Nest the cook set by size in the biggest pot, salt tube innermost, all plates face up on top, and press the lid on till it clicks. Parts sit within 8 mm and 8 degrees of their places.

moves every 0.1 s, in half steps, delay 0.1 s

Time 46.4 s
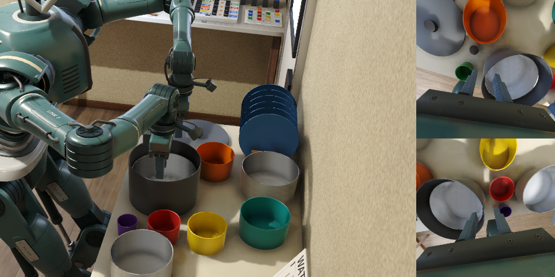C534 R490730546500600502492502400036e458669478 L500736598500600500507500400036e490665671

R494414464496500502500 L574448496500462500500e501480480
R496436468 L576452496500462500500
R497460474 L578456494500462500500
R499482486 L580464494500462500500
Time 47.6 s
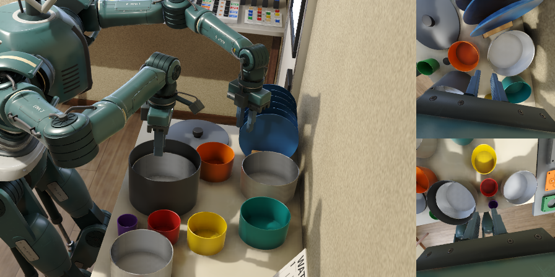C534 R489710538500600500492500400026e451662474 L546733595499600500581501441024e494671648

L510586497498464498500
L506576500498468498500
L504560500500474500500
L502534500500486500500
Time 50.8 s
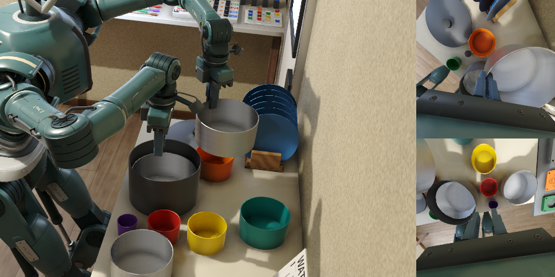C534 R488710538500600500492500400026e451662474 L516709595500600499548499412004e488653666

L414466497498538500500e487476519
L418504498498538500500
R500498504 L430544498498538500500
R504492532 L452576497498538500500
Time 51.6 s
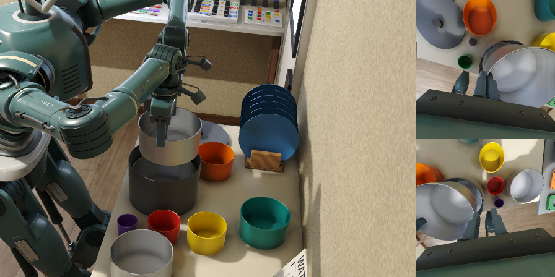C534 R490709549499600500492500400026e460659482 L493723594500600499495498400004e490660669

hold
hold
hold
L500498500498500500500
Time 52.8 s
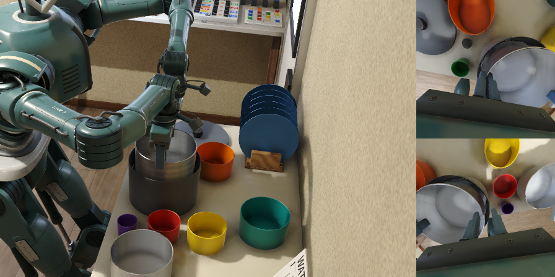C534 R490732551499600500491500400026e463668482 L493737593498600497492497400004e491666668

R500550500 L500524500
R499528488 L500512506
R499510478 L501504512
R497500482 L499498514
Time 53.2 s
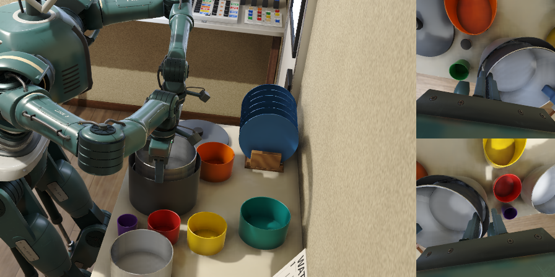C534 R490740550500600501491501400029e462672481 L493742594498600496491496400004e491669669

R497502484 L501500522502500500522
L503500528
L505500528
R499502490 L503502518
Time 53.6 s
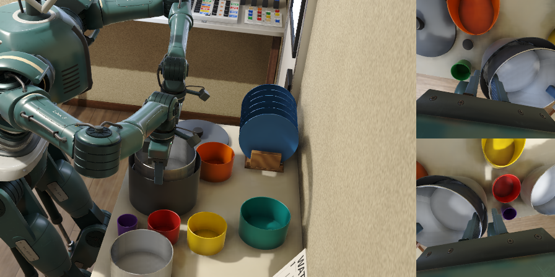C534 R489740549500600502491502400028e461673481 L493742596498600496491496400028e491669670

R499508488 L503508514
R499520488 L501520512
R499532488 L501530512
R497538488 L503536514
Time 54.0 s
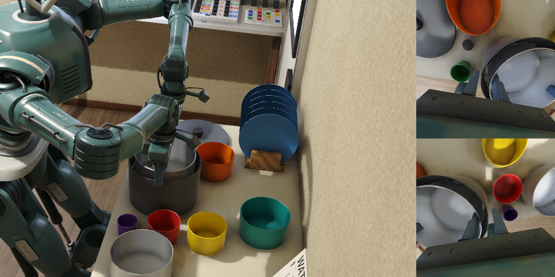C534 R490744550500600502491502400029e462674481 L493745596498600496491496400028e491672671

R497538488 L503538512
R497538488 L503538512
R499540488 L503538512
R499540488 L501538512
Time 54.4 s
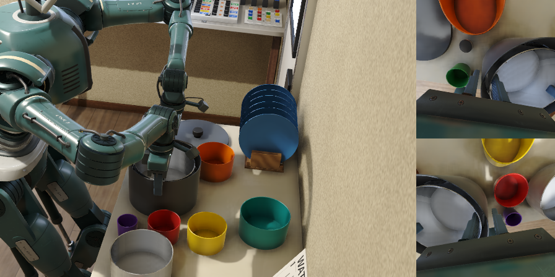C534 R490752550500600502491502400029e463678482 L493753596498600496491496400028e492676670

R497538488 L501536512
R497528488496500500500 L501526512
R499516488496500500512 L503516512504500500512
R500506492 L502506508
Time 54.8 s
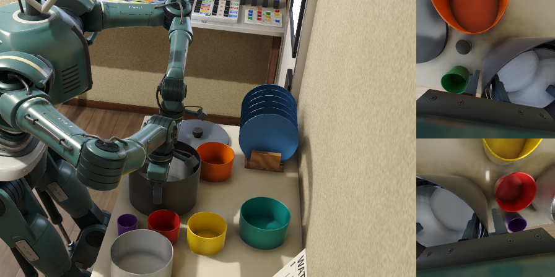C534 R489757549500600502491502400028e463681482 L493759597498600497491497400037e492679669

R500496500 L502496500
R500482506 L500482496
R502466504 L500468498
R502444500 L500444498
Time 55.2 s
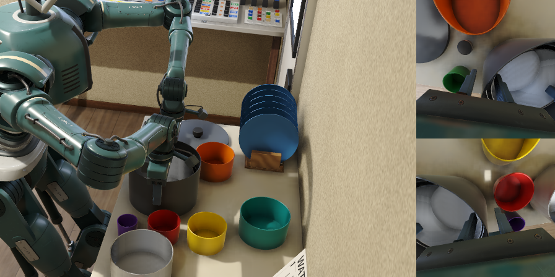C534 R489754549500600500491500400041e463680482 L493756597498600498491497400040e492677669

R500426496 L506426500e495452510
R495418478e477454481 L526422507
R488424457 L551430515
R482450431 L577452522502500500500
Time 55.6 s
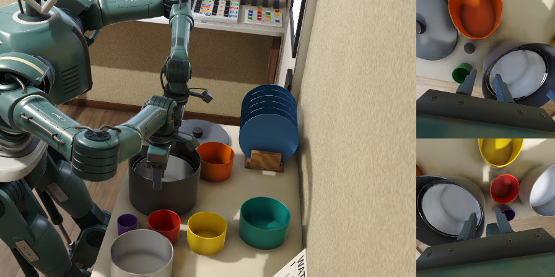C534 R488738545500600500491500400041e458671478 L498741598498600497491497400040e490668672

R475482411498500502540 L594476527502500498532
R473504401498500500540 L600498529
R473516399500500500538 L598516529502500500500
R473526401 L581546524
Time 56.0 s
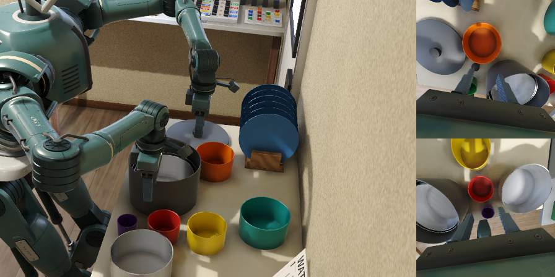C534 R483737526500600500491501400065e440673465 L518739604499600498491498400060e490670673

R475532403 L561570517502500498500
R475538407 L535580510
R475542413498500500500 L516570505502500496500
R480548431 L504542500502500498500
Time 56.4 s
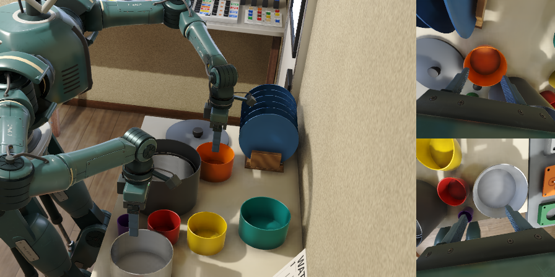C534 R478744509500600501491501400085e425677460 L527752606499600499491499400072e492676670

R485548453
R493532476
hold
hold
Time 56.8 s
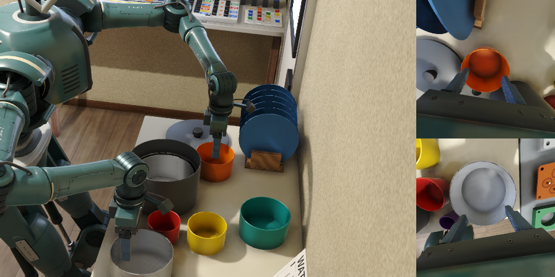C534 R475752500500600500492500400085e416679459 L527755606500600500491500400072e492679669

hold
hold
R502522500
R502542498
R500546498
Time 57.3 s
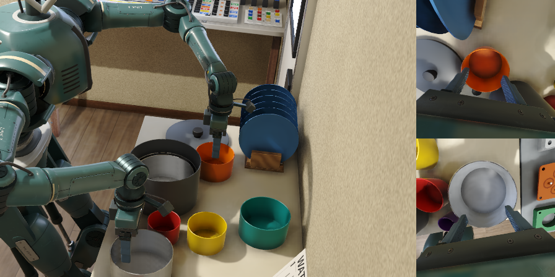C534 R475756500500600500491500400085e417680459 L527755606500600500491500400072e492679669

R500536500500500500521
R500522502
R500510500
R500502500
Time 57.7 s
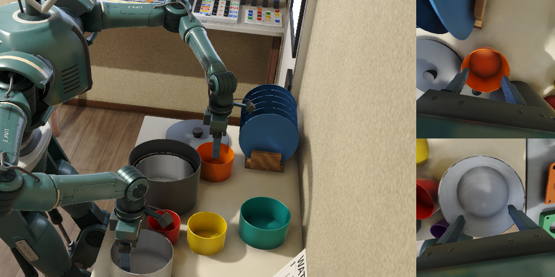C534 R475761500500600500491500400100e419681459 L527755606500600500491500400072e492679669

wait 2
R502496500
R502476500
R502450502
R501420510
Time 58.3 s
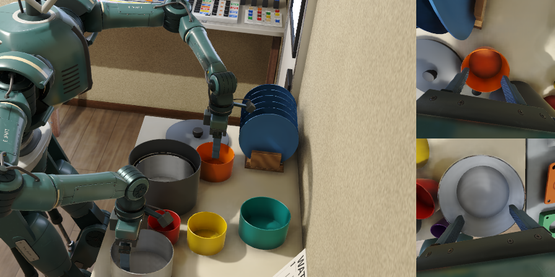C534 R476760500500600500491500400101e418681459 L527755606500600500491500400072e492679669

R503402522e496478500 Le502500500
R506398540e518474503 Le502500500
R509404558e538472508
R510418578
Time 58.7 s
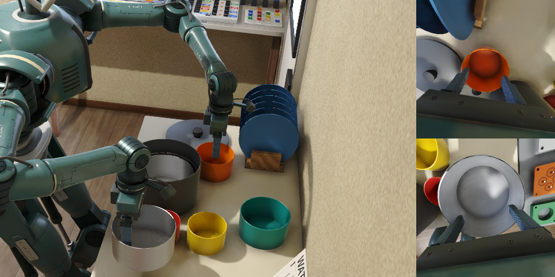C534 R476741504500600500491500400101e418677459 L527755606500600500491500400072e492679669

R513432591
R513448601
R514462607
R514474613e603466553
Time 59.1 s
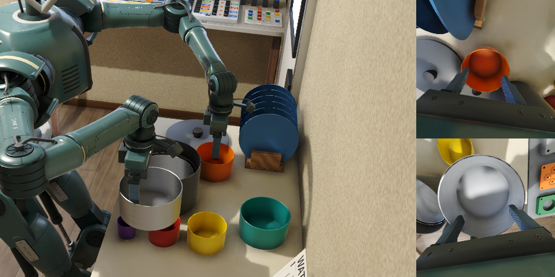C534 R479726525499600500492500400101e439669466 L527755606500600500491500400072e492679669

R514482615e602462565
R514486615
R514488615
R514494615
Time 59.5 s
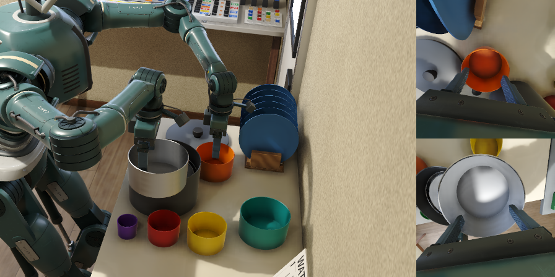C534 R482722549500600499492499400101e460663482 L527755606500600500491500400072e492679669

R514502611
R511518592e556494579
R508530568502500498500
R506524534 L500500500
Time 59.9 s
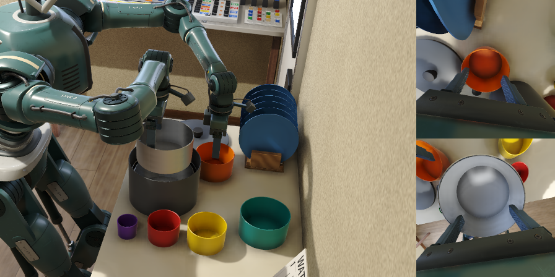C534 R484723568499600499491499400101e471661496 L527755606500600500491500400072e492679669

hold
hold
R500498498
hold
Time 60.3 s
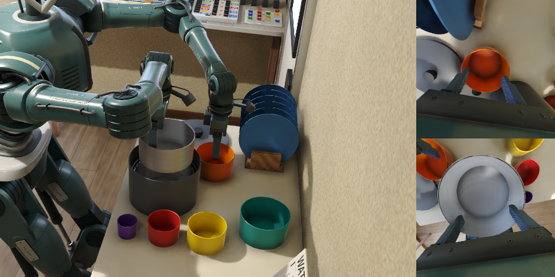C534 R485726573500600500491500400101e474662500 L527755606500600500491500400072e492679669

R500514500
R498542500500500502500
R496560500
R498562500
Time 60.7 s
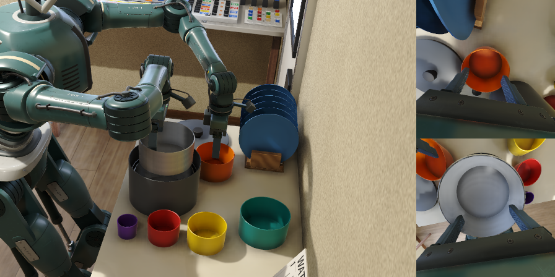C534 R485732573499600500491500400101e475667500 L527755606500600500491500400072e492679669

R500554500
R500546500502500500500
R500542500
R500540500
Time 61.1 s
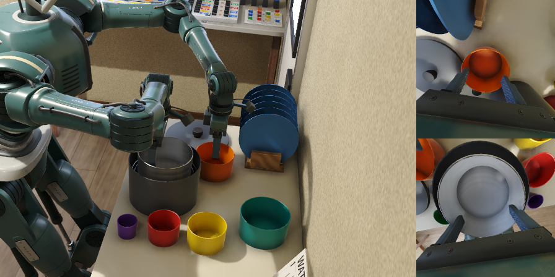C534 R485743573499600501491500400101e476673501 L527755606500600500491500400072e492679669

R498540500
R498540500
R500542500
R500542500
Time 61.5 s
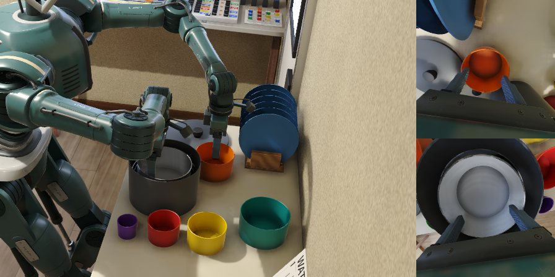C534 R485752572499600500491500400101e477678501 L527755606500600500491500400072e492679669

R500534500e502514504
R500518500e502502504
R500506500500500498490
R500500500500500500490
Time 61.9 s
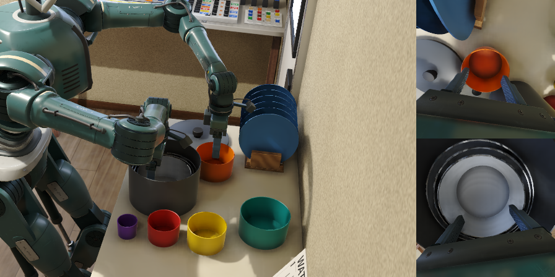C534 R485758573499600500491500400101e477679503 L527755606500600500491500400072e492679669

R500492500500500500490
R500478500500500500493
R502458498
R508434496
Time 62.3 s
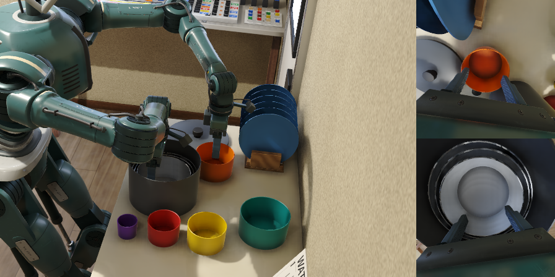C534 R485755573499600500491500400084e477677502 L527755606500600500491500400072e492679669

R525422489500500498500
R551422479500500496500
R574438468500500494504
R592458461500500492500
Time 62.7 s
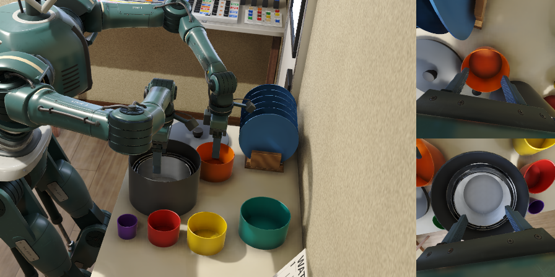C534 R490741570501600500491500400084e475671499 L527755606500600500491500400072e492679669

R602478457498500492500
R606490456498500492500
R604500456498500492500e502500504
R604508454499500490500
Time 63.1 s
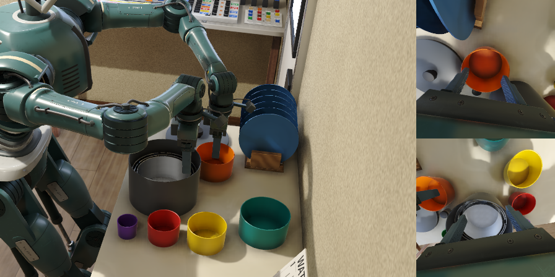C534 R513735560506600500491500400088e474669497 L527755606500600500491500400072e492679669

R604512454499500490500
R604516456499500490500
R604518458498500492500
R604522456498500492500
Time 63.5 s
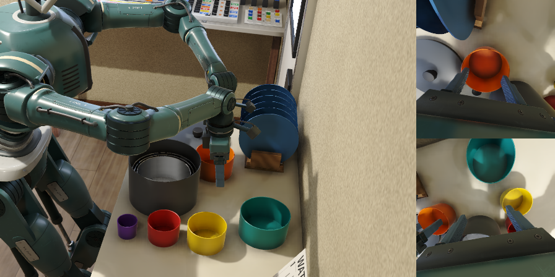C534 R532737552511599500491501400088e475671499 L527755606500600500491500400072e492679669

R602530459499500490500
R596542459499500490500
R580554468497500490500
R555562479498500492500
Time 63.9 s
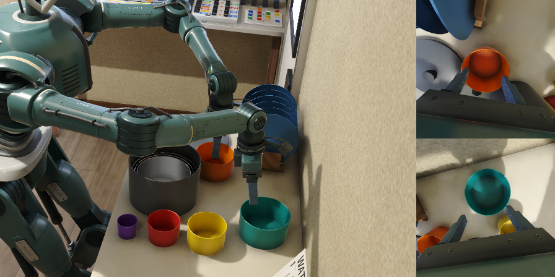C534 R554744542517598499491500400088e480680510 L527755606500600500491500400072e492679669

R532552490
R512528497500500496500
hold
hold
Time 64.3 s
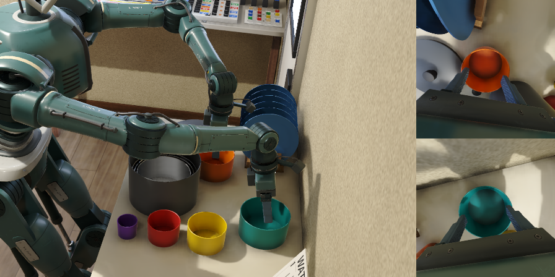C534 R560752540521598498491500400088e481684513 L527755606500600500491500400072e492679669

hold
R500522500
R498542500
R498550502
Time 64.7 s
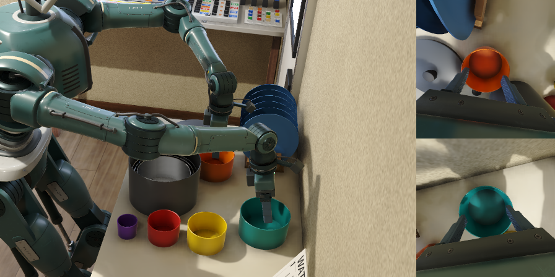C534 R560755540521598498491500400088e481687514 L527755606500600500491500400072e492679669

R500538500500500500520
R500524500
R500510500
hold
